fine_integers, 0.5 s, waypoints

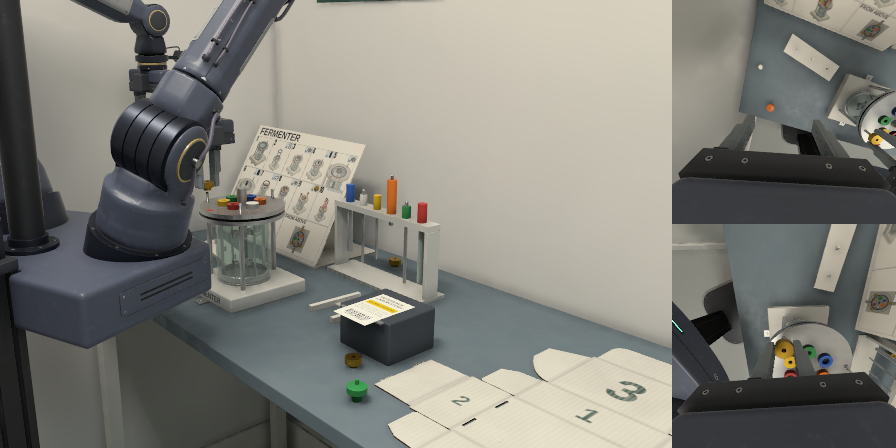R 368 -30 986, 0 0 -100, 96 -28 0, 26. L 462 185 1072, 0 0 -100, -13 -99 0, 82. Base. Camera -710 -932 1290, 84 47 -27, 49 -87 0
36805,-3046,98586,-25142,-18821,55,2572,46224,18549,107172,-31335,2081,-35,8179,0,0,0

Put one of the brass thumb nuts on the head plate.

36780,-3055,97370,-25145,-18824,54,45,46241,18555,107166,-31331,2081,-34,8179,-6,0,3
